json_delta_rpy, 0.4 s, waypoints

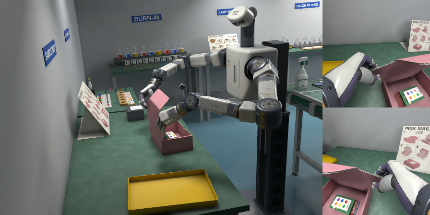R 584 -153 987, -1 65 -76, 100 2 0, 7, tips 15 36 125, 21 58 125, 4 58 125, -12 59 122, -28 61 109. L 559 177 988, 7 -64 -77, -99 -11 0, 6, tips 15 -36 125, 21 -57 126, 4 -58 126, -12 -59 122, -27 -61 109. Base. Camera 815 1592 1544, -16 -94 -31, -98 19 -7

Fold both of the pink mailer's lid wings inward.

{"right": {"position": {"x": -0.3, "y": 0.0, "z": 0.0}, "grip": 0.00, "thumb": {"thumb_x": 0.0, "thumb_y": 7.1, "thumb_z": -0.8}, "index": {"index_x": 0.0, "index_y": -6.6, "index_z": 0.1}, "middle": {"middle_x": 0.0, "middle_y": -6.5, "middle_z": 0.1}, "ring": {"ring_x": 0.0, "ring_y": -6.5, "ring_z": 0.1}, "little": {"little_x": -0.1, "little_y": -8.4, "little_z": 0.1}}, "left": {"position": {"x": -0.3, "y": -0.1, "z": 0.1}, "grip": 0.00, "thumb": {"thumb_x": 0.5, "thumb_y": -6.9, "thumb_z": -1.7}, "index": {"index_x": 0.1, "index_y": 8.3, "index_z": -1.3}, "middle": {"middle_x": 0.0, "middle_y": 4.4, "middle_z": -0.5}, "ring": {"ring_x": 0.0, "ring_y": 11.4, "ring_z": 0.1}, "little": {"little_x": -0.1, "little_y": 11.3, "little_z": 0.2}}}
